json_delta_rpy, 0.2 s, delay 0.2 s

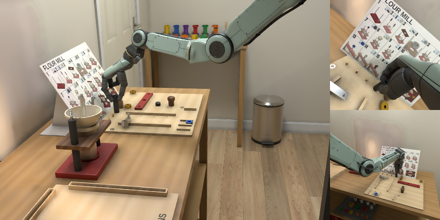R 757 286 77, 0 0 -100, 71 71 0, 11, tips 21 41 148, 31 71 149, 8 71 150, -14 49 72. Base. Camera -524 1048 582, 73 -58 -36, -63 -77 -3

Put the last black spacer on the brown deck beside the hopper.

{"arm": {"position": {"x": -4.0, "y": 4.0, "z": 32.1}, "grip": 0.00}}
